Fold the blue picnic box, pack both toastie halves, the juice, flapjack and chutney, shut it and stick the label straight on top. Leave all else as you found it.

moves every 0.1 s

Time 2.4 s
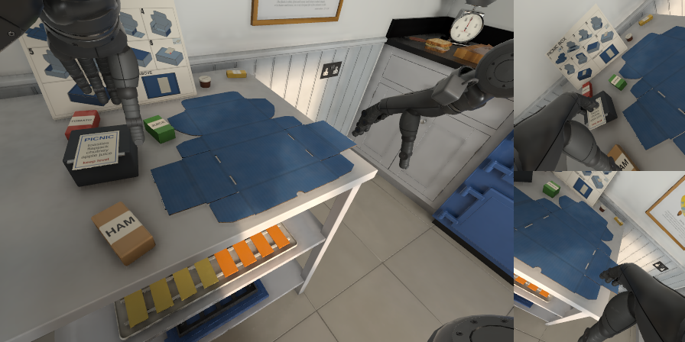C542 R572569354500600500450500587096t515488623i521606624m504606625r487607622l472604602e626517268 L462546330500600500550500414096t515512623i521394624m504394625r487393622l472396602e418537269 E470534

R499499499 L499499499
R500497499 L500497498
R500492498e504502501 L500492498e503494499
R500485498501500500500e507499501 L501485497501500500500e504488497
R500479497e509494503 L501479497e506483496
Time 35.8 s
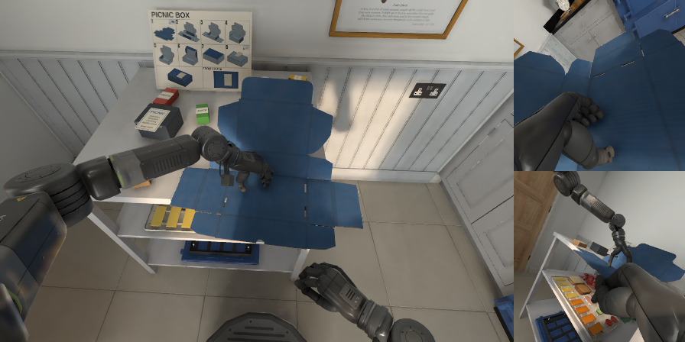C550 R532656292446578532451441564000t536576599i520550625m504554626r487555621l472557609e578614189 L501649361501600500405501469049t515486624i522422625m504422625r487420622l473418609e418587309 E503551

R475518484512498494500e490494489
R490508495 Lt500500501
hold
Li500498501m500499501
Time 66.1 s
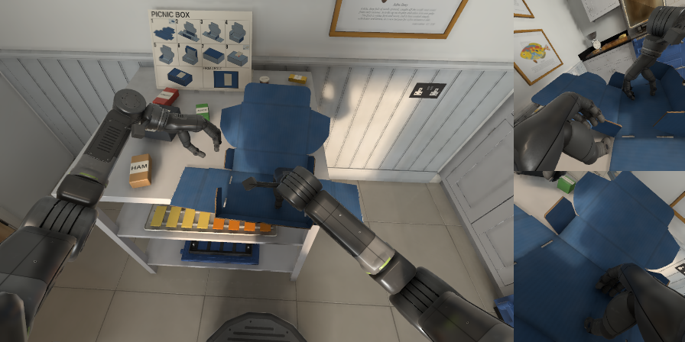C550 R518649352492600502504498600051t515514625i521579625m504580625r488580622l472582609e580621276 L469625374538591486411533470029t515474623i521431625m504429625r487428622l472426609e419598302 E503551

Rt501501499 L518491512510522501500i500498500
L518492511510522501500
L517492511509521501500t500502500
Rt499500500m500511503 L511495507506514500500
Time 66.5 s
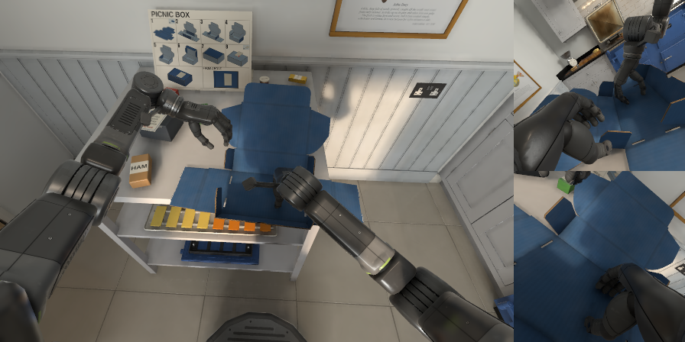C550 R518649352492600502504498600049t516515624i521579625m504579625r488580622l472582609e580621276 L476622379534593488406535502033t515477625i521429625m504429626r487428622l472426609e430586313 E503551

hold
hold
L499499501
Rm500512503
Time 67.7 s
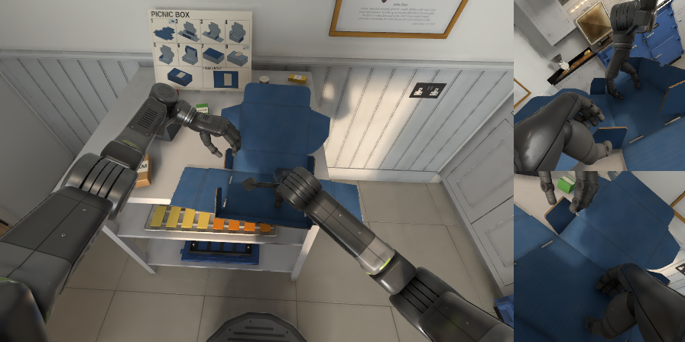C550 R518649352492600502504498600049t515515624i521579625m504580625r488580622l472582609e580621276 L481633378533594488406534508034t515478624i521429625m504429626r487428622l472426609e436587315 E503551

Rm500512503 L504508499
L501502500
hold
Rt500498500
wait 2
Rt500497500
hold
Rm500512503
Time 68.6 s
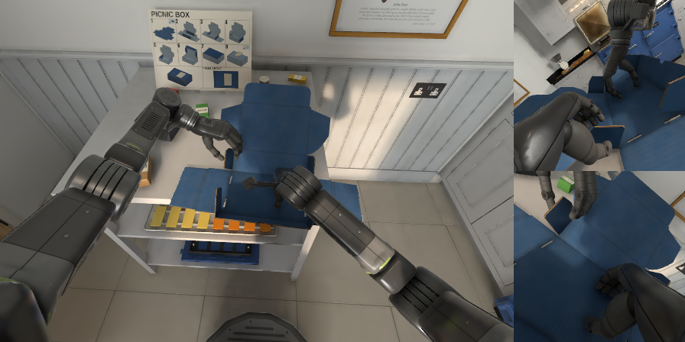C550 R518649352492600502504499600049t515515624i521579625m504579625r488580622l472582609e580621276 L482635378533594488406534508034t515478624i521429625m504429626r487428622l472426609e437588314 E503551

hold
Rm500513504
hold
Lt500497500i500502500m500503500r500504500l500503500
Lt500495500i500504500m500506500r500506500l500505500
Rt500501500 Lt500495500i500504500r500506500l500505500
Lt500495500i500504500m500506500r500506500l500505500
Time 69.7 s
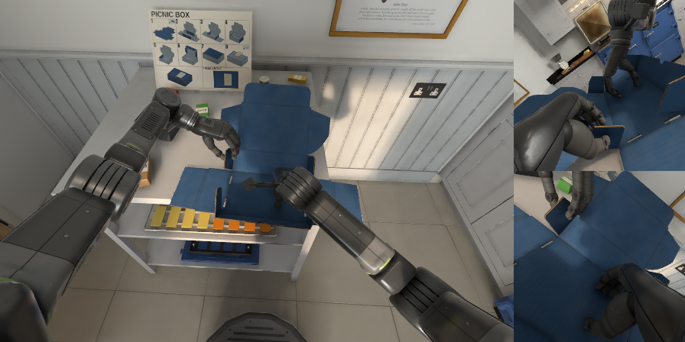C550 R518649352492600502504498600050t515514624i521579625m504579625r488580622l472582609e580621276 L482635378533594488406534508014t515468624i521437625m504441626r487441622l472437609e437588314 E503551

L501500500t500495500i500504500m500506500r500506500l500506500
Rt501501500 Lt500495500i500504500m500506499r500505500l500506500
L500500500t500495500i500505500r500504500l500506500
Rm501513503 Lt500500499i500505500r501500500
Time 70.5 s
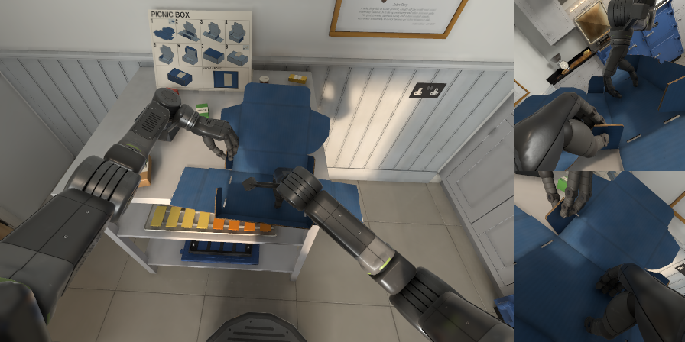C550 R518649352492600502504498600050t515514624i521579625m504579625r488580622l472582609e580621276 L482635377533594489406534508002t515465624i521448625m504448626r488446622l472447610e437588314 E503551

Lt502479493i499507496m501506497r500503499
Lt502479492i499508496r501504498
Rm500514502 Lm501508496r501505498
L501500498502498501500t502482493
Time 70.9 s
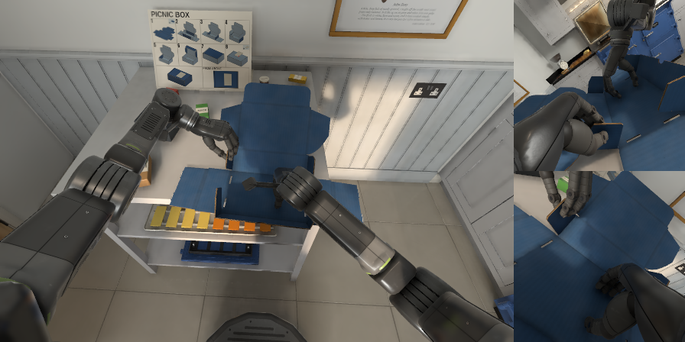C550 R518649352492600502504498600050t515514624i521579625m504579625r488580622l472582609e580621276 L482635377533594488406534508000t515461624i520448624m505447626r488445622l472450609e437588314 E503551

L501500494505494503500
L501501490508490504500
L502502487509488504500
Rm499513503 L503503486509488504500
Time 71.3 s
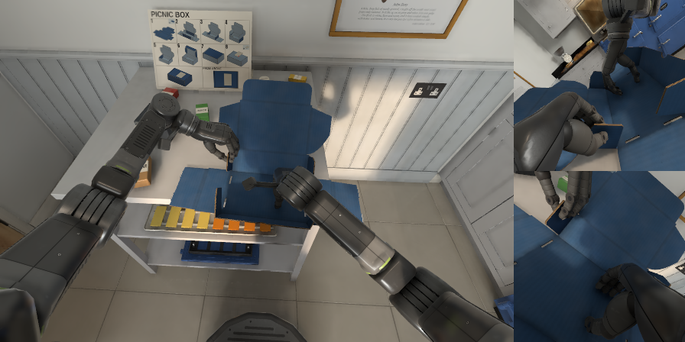C550 R518649352492600502504499600050t515515624i521579625m504580625r488580622l472582609e580621276 L482635375528596501404528501000t514461624i520448624m505447626r488444622l472450609e428600305 E503551

L504504487509488505500
L504505488509487506500e479518473
L505506488508487506500e481515475
Rm500512503 L505507488508487506500
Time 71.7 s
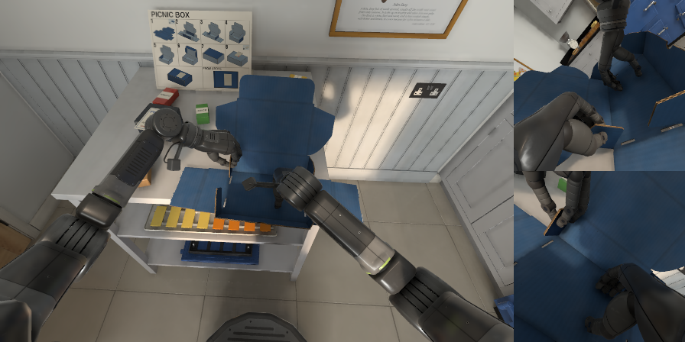C550 R518649352492600502504498600050t515515624i521579625m504580625r488580622l472582609e580621276 L484637370519597517403522489000t513461624i520449624m505447626r487444623l472450609e420607294 E503551

L505508488508488506500t505481493i500506498r501508497
L505508489509488507500
Rt500499500 L506510490508488508500
L506511491507488508500
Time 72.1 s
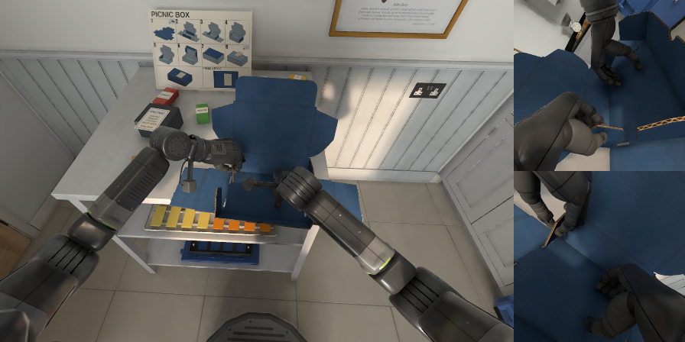C550 R518649352492600502504498600050t515515624i521579625m504580625r488580622l472582609e580621277 L486639367507594532404515476000t513462624i520449624m505447626r488444623l472450609e416612287 E503551

L507513491507488508500t507481493
L506514491506489507500
L504516493502493505500
Rm500511503 L501516495499496503500
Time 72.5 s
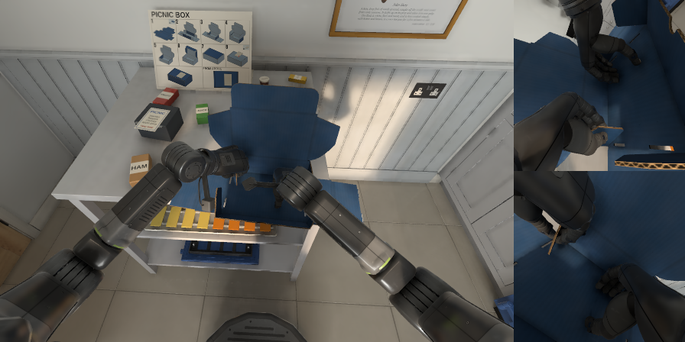C550 R518649352492600502504498600050t515515624i521579625m504580625r488580622l472582609e580621277 L488641365494590543407510465000t514461624i521449624m505447626r488445622l472452608e418616282 E503551

L500514497
L499513498
hold
Rm501510503 L498512500t506480492i500508496m500510495
R502508500t500497501i500502500m501512503r500502500l500502500
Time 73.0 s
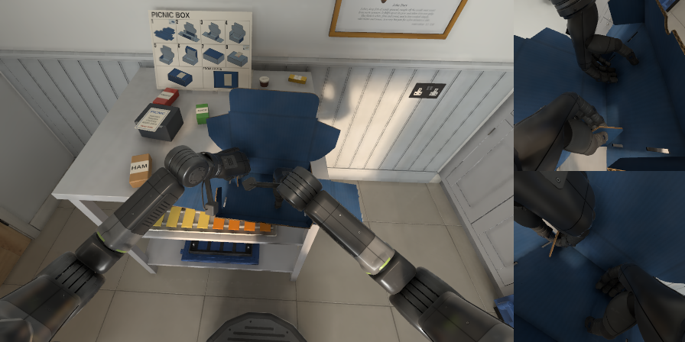C550 R518649352492600502504498600050t515515624i521579625m504581625r488580622l472582609e580621277 L488641364492589544407509464000t514461624i521449624m505447626r488446622l472453608e418617281 E503551

R502494500t500490500i500508500m501518502r500507500l500508500
R501476501t500483499i500513500m500526500r500513500l500511499
R500459502t500483499i500516500m500526497r500516500l500512497
R500452501t500484499i500515500m499510498r500516500l500510495
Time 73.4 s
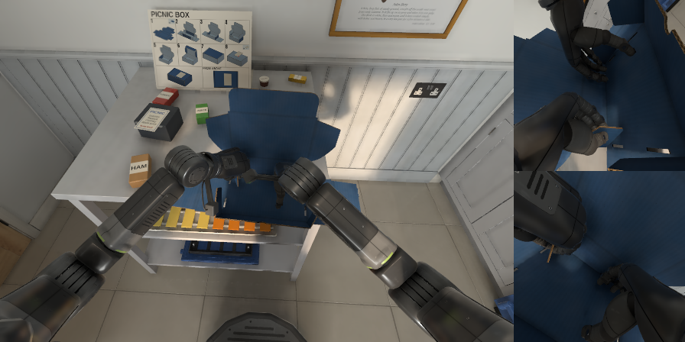C550 R518643351492600500504500600079t515502624i521590625m505602627r488590622l472592608e579619279 L488641364492589544407509464000t515462624i522449624m504448626r488446622l472454608e418617281 E503551

R509460492501500502500t500488499i500510500r500513500l500509496
R521471483503501504500i500507499m499497500r500508499l500508496e523498490
R535485473505503506500m500498500e538503470 Lt503479492m501507497r500503499l501497502
R543494468506504508500l500502499
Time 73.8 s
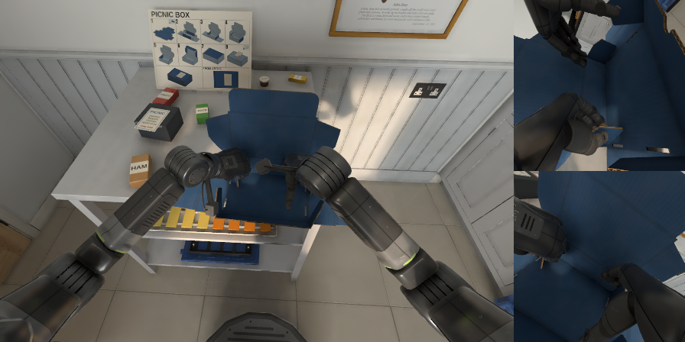C550 R526629346487599505506496600096t515488623i521605625m504607625r488606621l472604602e587618277 L488641364492589544407509464000t514462624i522449624m504448626r488446622l472454608e419617281 E503551

R547500464507504509500r500501500
R547502464507503509500
R548504465507503508500
R548506466507504508500
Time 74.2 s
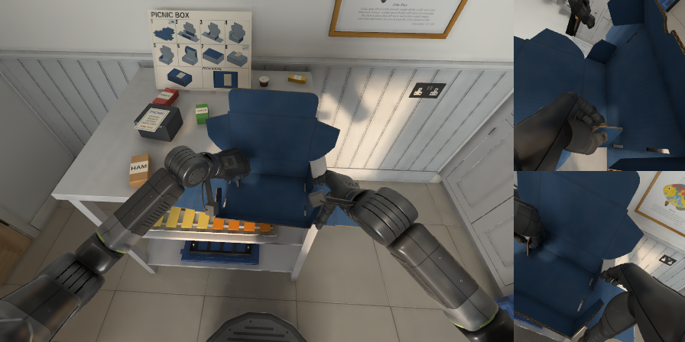C550 R542629334476596514511488599096t515487623i521605624m504607625r488607621l472604602e607617251 L488641364492589544407509464000t514461624i522449624m504448626r487446622l472454608e418617281 E503551

R546509468507504508500
R544512470507503508500e545450430
R542516473507503508500e536446436
R541520475507503508500e520453440
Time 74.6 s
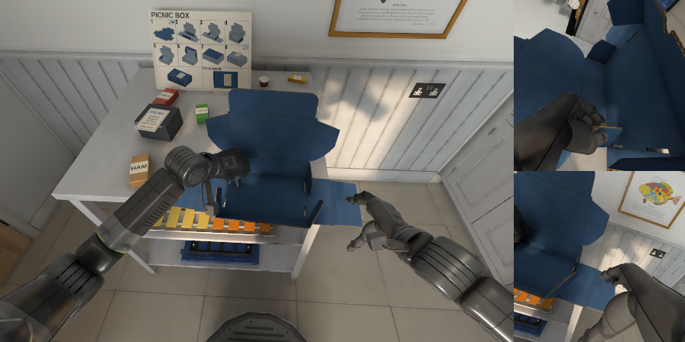C550 R562633320466590526518479596096t515487623i521605624m504607625r488607621l472604602e625599224 L488641364492589544407509464000t514461624i522449624m504447626r487446622l471454608e418617281 E503551

R540527479507503508500e502470444
R539534483507503508500
R534542490507504508500
R527549499507504509500
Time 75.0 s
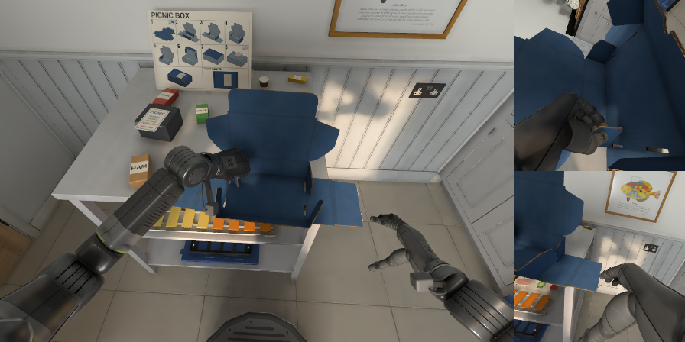C550 R577645314457583536525472593096t515487623i521605624m504607625r488607621l472604602e623592205 L488641364492589544407509464000t514461624i522449624m504447626r487446622l471454608e418617281 E503551

R515552510507504509500
R503552520508504508500
R495543522506503507500
R494524515503502504500
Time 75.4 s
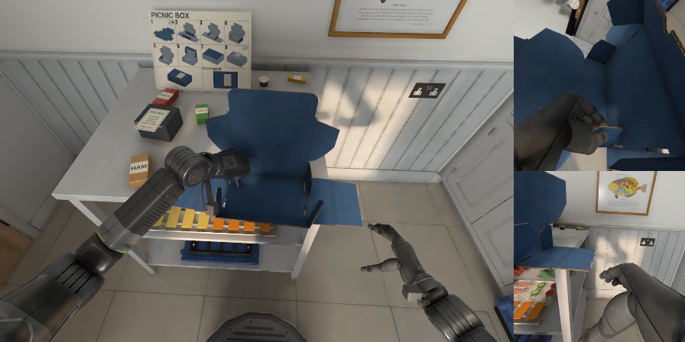C550 R580665319450573546533467588096t515487623i521605624m504607625r488607621l472604602e611607207 L488641364492589544407509464000t514461624i522449624m504447626r487446622l471454608e418617281 E503551

hold
hold
hold
hold
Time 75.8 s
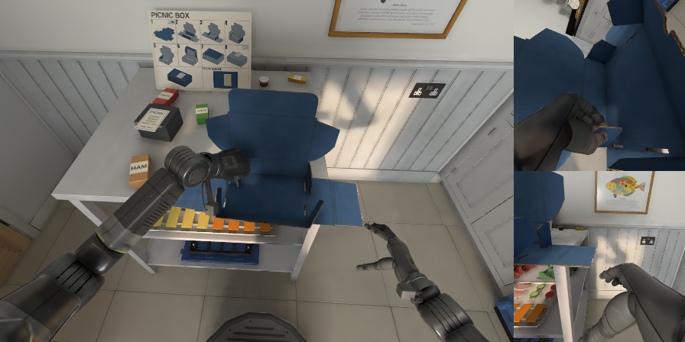C550 R580667321449572547534466588096t515487623i521605624m504607625r488607621l472604602e610609208 L488641364492589544407509464000t514461624i522449624m504447626r487446622l471454608e418617281 E503551

hold
hold
R498499502
hold
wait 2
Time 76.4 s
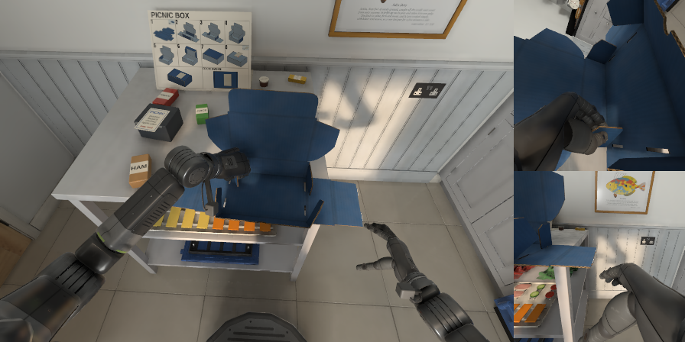C550 R579666321449572547534466588096t515487623i521605624m504607625r488607621l472604602e610609208 L488641364492589544407509464000t514461624i522449624m504447626r487446622l471454608e418617281 E503551

R485502505500499500500
R473502507
R474493507500497499500
R485481505499496499500
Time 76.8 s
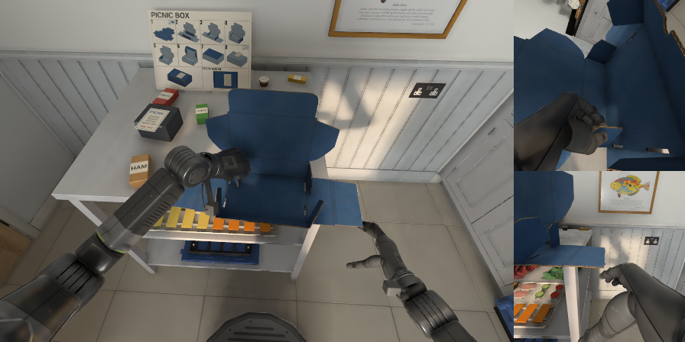C550 R572666322449572546532466588096t515487623i521605624m504607625r488607621l472604602e607612209 L488641364492589544407509464000t514461624i522449624m504447626r487446622l471454608e418617281 E503551

R495470504498495499500
R499465502497494499500
R498462502497492498500
R495463502498491497500i501501500
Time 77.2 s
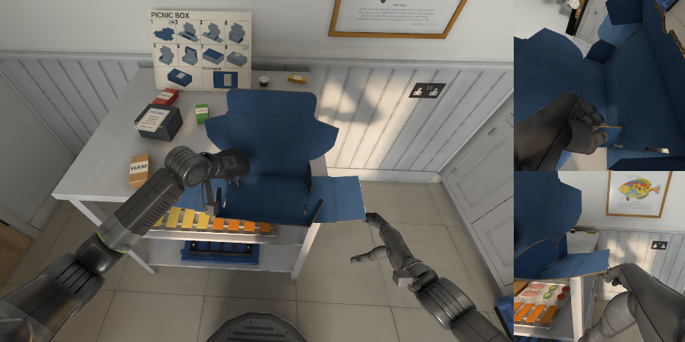C550 R571656323447574541526468591096t515487623i521605624m504607625r488607621l472604602e618603213 L488641364492589544407509464000t514461624i522448624m504447626r487446622l471455608e418617281 E503551

R492462502499489497500
R488463502499488496500
R482467504501488493500
R476472504503490491500
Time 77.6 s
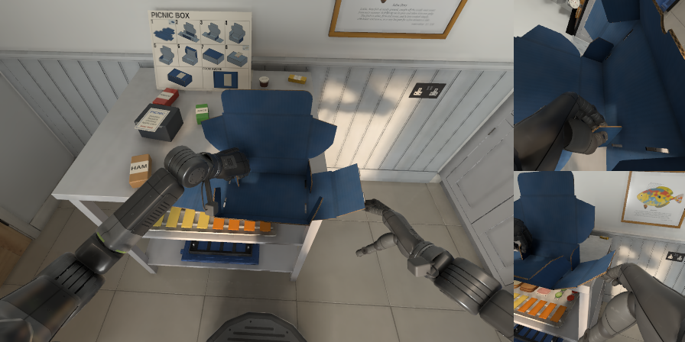C550 R567640323446578531509468594096t515487623i521605624m504607625r488607621l472604602e630590221 L487641364492589544407509464000t514461624i522448624m504448626r487447622l471456607e418617281 E503551

R472477504506495489500e498507509
R469483504508500489500e484527500
R469490504511507489500e463550486
R470496505512513489500i501502499
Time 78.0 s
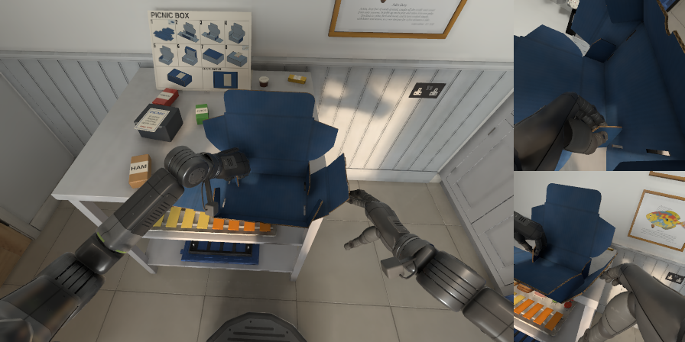C550 R556633324458582539502457590096t515487623i521605624m504607625r488607621l472604602e624599221 L487641364492589544407509464000t514461624i522448624m504448626r487447622l471455608e418617281 E503551

R471499505513517490500
R471500505513518490500
R471501505513517490500i501504499
R471503505512516491500e406529474
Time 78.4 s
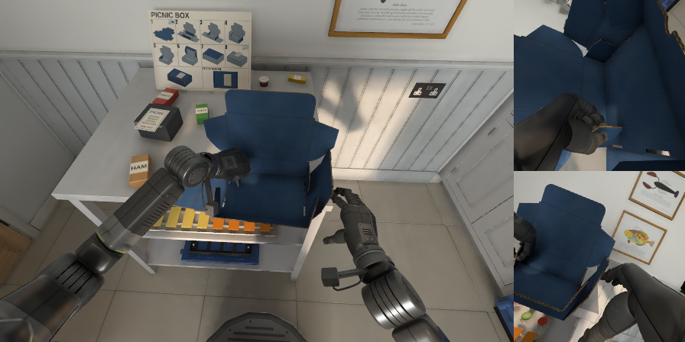C550 R547632326480577561516441579096t515487623i521604625m504607625r488607621l472604602e591622210 L488641364492589544407509464000t514461624i522448624m504448626r487446622l471455608e418617281 E503551

R472505506510511494500i501504498e427515483
R474508506508505498500e452507492
R476509507507502500500i501501500e469504497
R477510506507501501500e477503499
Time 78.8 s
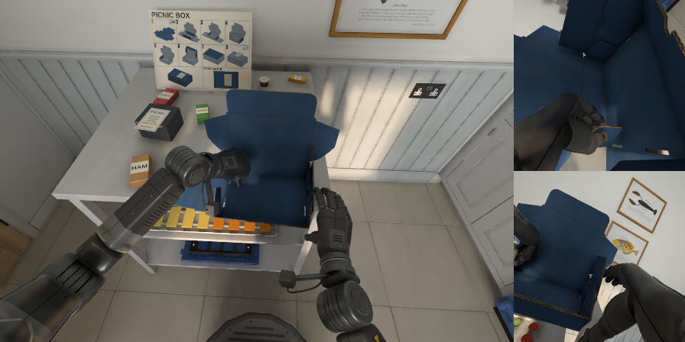C550 R537634328491569572521431569096t515487623i521609623m504607625r488607621l472604602e569626206 L488641364492589544407509464000t514461624i522448624m504447626r487446622l471455608e418617281 E503551

R484506504i501499501
Ri501497501
R498501502i502496502
hold
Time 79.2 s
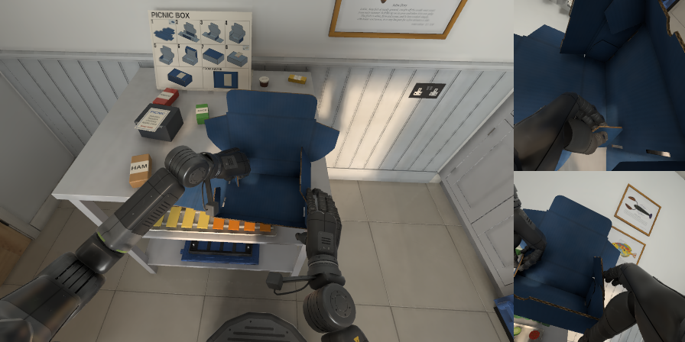C550 R533635329490565575522428566096t515487623i520608623m504607625r488607621l472604602e565626206 L488641364492589544407509464000t514461624i522448624m504447626r487446622l471455608e418617281 E503551

Ri503498501
Rt503514501i503497501
Rt504521503
Rt504525502
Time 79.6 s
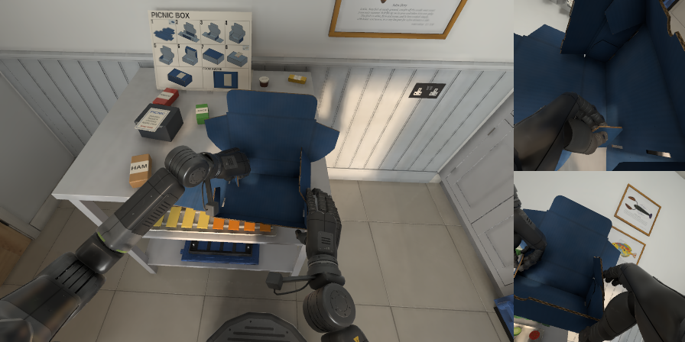C550 R533635329490565575522428566092t517500625i520607624m504607625r488607621l472604602e565626206 L488641364492589544407509464000t514461624i522448624m504447626r487446622l471455608e418617281 E503551

Rt503521500
Rt503525497
Rt504525494
Rt504525491
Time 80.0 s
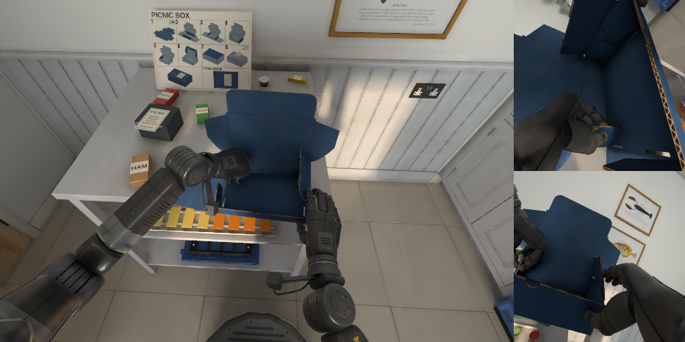C550 R533635329490565575522428566067t521526624i521608623m504607625r488607621l472604602e565626206 L488641364492589544407509464000t514461624i522448624m504447626r487446622l471455608e418617281 E503551

Rt503516494
Rt500501500
Rt497482506
hold
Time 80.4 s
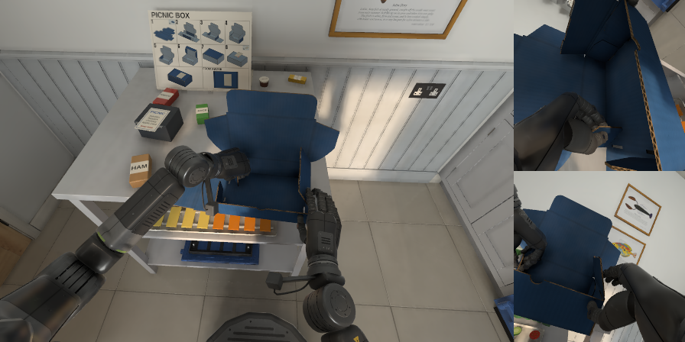C550 R533635329490565575522428566059t522532622i520607623m504607625r488607621l472604602e565626206 L488641364492589544407509464000t514461624i522448624m504447626r487446622l471455608e418617281 E503551

Rt496482503
Rt498491501
Rt499499500
R499502503501500499500t500503500 Li499508497r501504498l501496501
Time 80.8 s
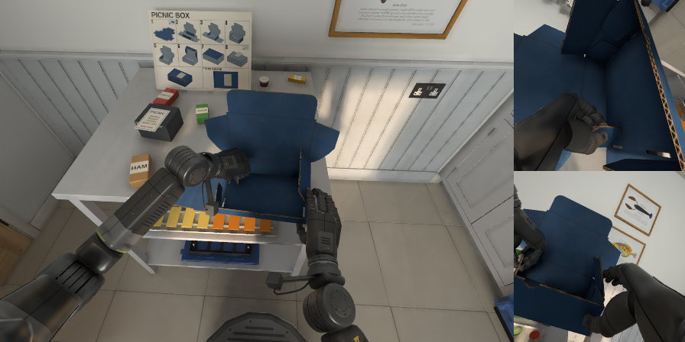C550 R533635329490565575522428566075t519516625i520607624m504607625r488607621l472604602e565626206 L488641364492589544407509464000t514461624i522448624m504447626r487446622l471455608e418617281 E503551

R499504506506501498500t501504500e500501503
R498507508510502498500e509504510
R496509510513503498500t501504500e522506520
R497507510512502499500t501506499e525506524
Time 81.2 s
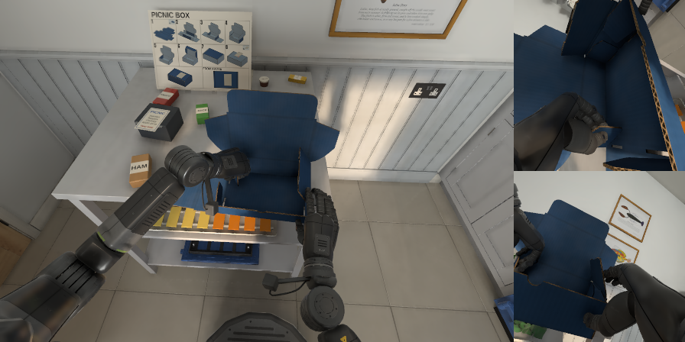C550 R533637331494556582523420556073t519519625i520606624m504607625r488607621l472604602e568628209 L488641365492589544407509464000t514461624i522448624m504447626r488446622l471454607e418617282 E503551

R498504508508501499500t501507499e518503518
Rt501506499
Rt501503499
Rt502500500
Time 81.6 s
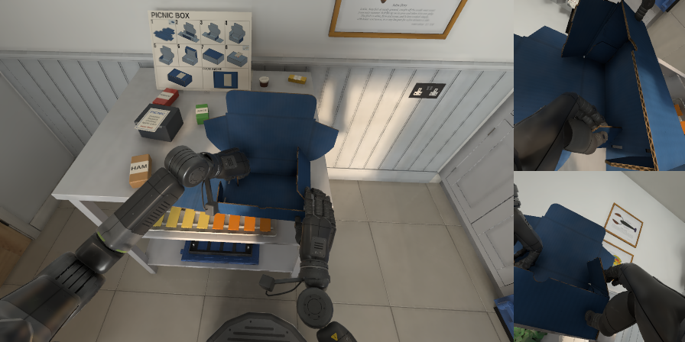C550 R532638332495550586524417550069t519523624i520607623m504607625r488607621l472604602e572629213 L488642364492590544407509464000t514461624i522448625m504447626r488446622l471455607e418617281 E503551

hold
R497501503
R492504504499499497500e501502506
R487506504499499496500e500503509
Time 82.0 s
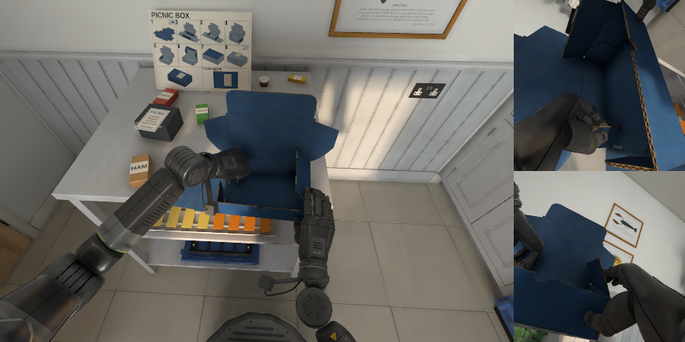C550 R532638332495550586523417550071t519521624i520607623m504607625r488607621l472604602e571629214 L488642364492590544407509464000t514461624i522448625m504447626r488446622l471455607e418617281 E503551

R486508505499499495500t501499500e500504511
R487509505499500495500t501499501e500503511
R489511504499500495500t501498501e502503512
R492513504498500496500e504502511
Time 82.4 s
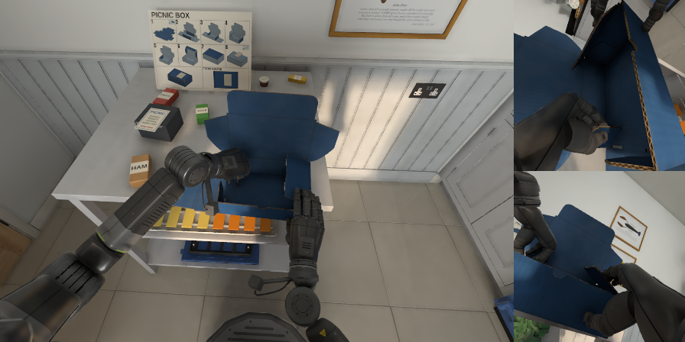C550 R527641333498551586518416550073t520519625i521608623m504607625r488607621l472604602e571630218 L488642364492589544407509464000t514461624i522448624m504447626r488446622l471454607e418617281 E503551

R496515504t501501500e506502510
R498514503498499498500e507501509
R500510503t500502499i500498501m500497501 Li498509496r500503499l502497502
hold
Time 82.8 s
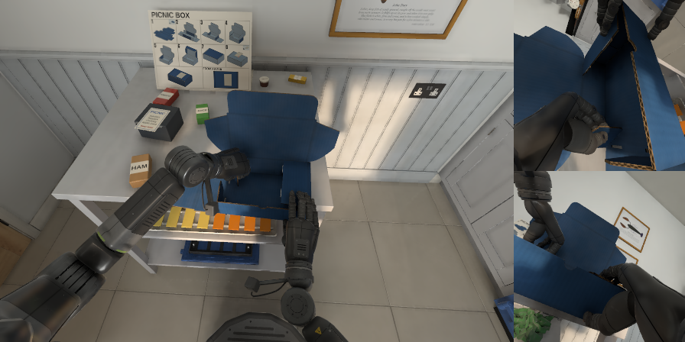C550 R525645334499551586516415551073t520520625i522607624m504610624r487610620l472604602e573631222 L488642364492589544407509464000t514461624i521448624m504447626r488446622l471454607e418617281 E503551

hold
Rt499499500
hold
Rt499497501
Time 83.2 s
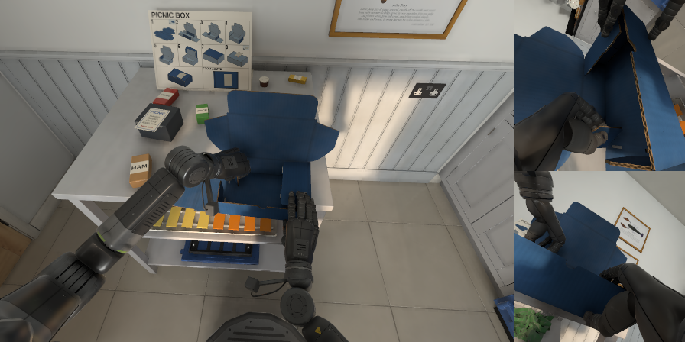C550 R525645334499551586516415551072t520520624i522606624m503610625r487610620l472604602e573631222 L488642364492589544407509464000t514461624i520448624m504447626r487446622l471455608e418617281 E503551

Rt500499500
R502503502496500499500m500497501
R505498502489497496500t500501500m500499500r500499500e502498491
R508493502481494493500i500501500m500501500r500501500e503497488
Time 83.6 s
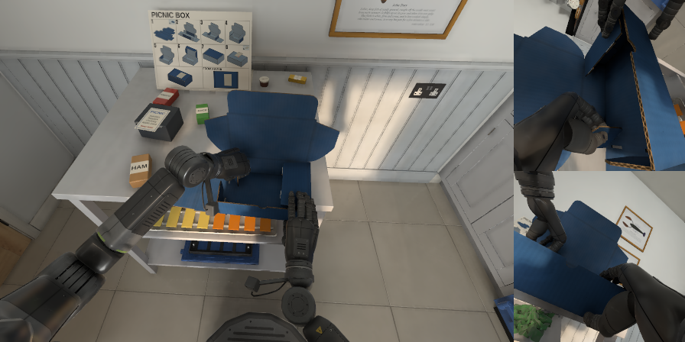C550 R525645334499553585515416553073t520519624i522606624m503609625r488610620l472604602e573630220 L488642364492589544407509464000t514461624i520448624m504447626r487446622l471455608e418617281 E503551

R509488502478492491500t500499500i500502499m500502499r500502499l500501499e507497494
R508487502478492492500t500498500i500503499m500502499r500503499l500502498e516498508
R507488502479490492500t500497499i500505497m500503498r500503498l500503498e531498526
R507490503478487492500t500494499i500506496m500504497r500504497
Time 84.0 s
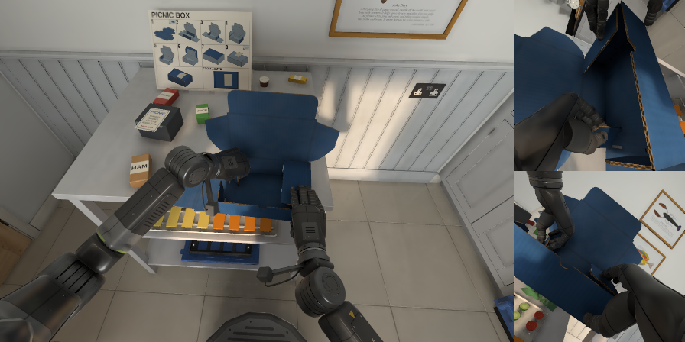C550 R529641333499577564498436577078t520518624i522609623m504612623r487613619l473604602e580630223 L488642364492589544407509464000t514461624i520448624m504447626r487446622l471454608e419617281 E503551

R508492504480483493500t498491500i499505496m500501499r500501499
R509494505481480495500t497488500i499505496m500497501r500498501l499504498
R510496506483479496500t497486500i500505495m500495502r500495502l499500500
R511496506483479497500t497490500i500505494m500495502r500495503l500498501
